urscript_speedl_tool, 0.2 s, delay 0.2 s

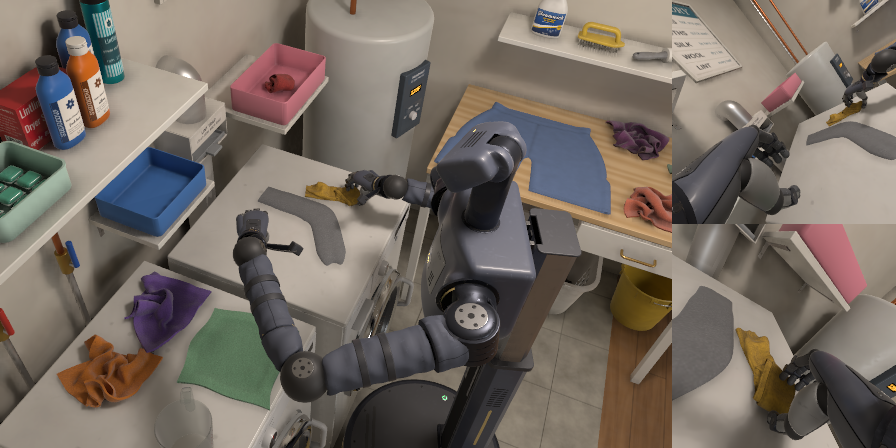R 140 1350 1474, -18 95 26, -55 -32 77, 47, tips 15 17 124, 21 78 125, 4 79 125, -12 76 122, -28 79 110. L -124 1132 1072, -2 90 43, 5 44 -90, 41, tips 15 -19 124, 21 -75 126, 4 -75 126, -13 -75 122, -28 -78 110. Base. Camera 2224, 4 71 70, 100 -6 0

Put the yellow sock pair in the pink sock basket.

speedl(in_tool([0.001, 0.012, 0.006, -0.19, -0.01, 0.00]), a=5) # right
rq_move(165) # right
set_thumb([0.000, 0.011, 0.001]) # right
set_index([0.000, -0.016, 0.000]) # right
set_middle([0.000, -0.011, 0.000]) # right
set_ring([0.000, -0.012, 0.001]) # right
set_little([0.000, -0.012, 0.000]) # right
speedl(in_tool([0.000, 0.000, 0.000, 0.00, 0.00, 0.00]), a=5) # left
rq_move(145) # left
set_thumb([0.000, 0.000, 0.000]) # left
set_index([0.000, 0.000, 0.000]) # left
set_middle([0.000, 0.000, 0.000]) # left
set_ring([0.000, 0.000, 0.000]) # left
set_little([0.000, 0.000, 0.000]) # left
set_base([0.000, 0.000, 0.00])
